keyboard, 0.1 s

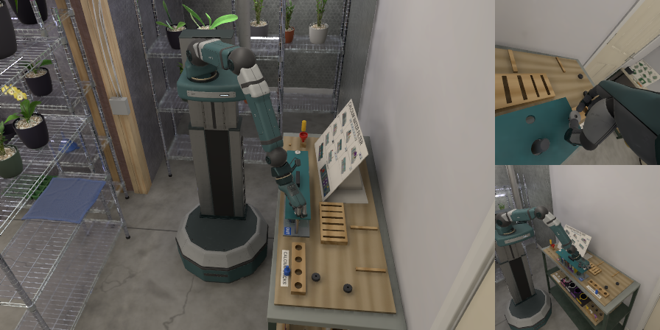R 155 1106 1059, 7 100 5, 44 2 -90, 10, tips 18 29 107, 18 63 108, 6 44 67. Base. Camera 1236, -2 63 77, 100 3 0

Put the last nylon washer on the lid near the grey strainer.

> f4 x3
